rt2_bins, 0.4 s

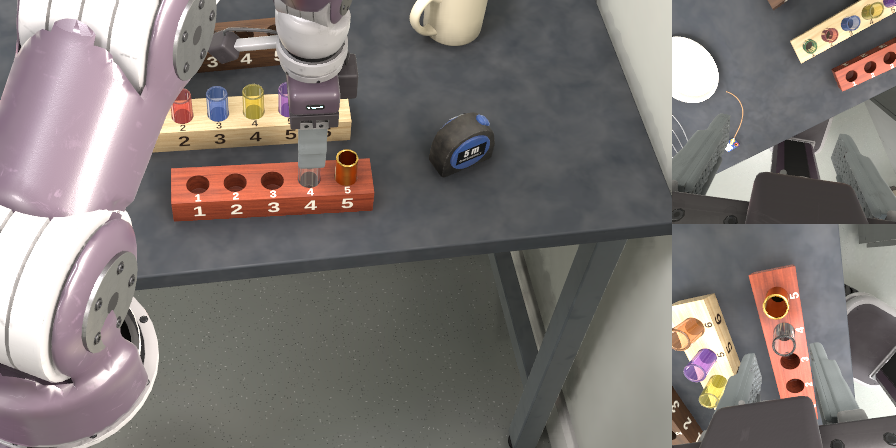R 509 -92 109, 1 1 -100, -79 -62 -1, 46. L 410 153 302, 0 0 -100, 0 -100 0, 94. Camera -140 -508 1051, 50 29 -82, 54 -84 3

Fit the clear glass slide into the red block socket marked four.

0 128 128 166 128 128 128 130 128 128 128 128 128 128 0
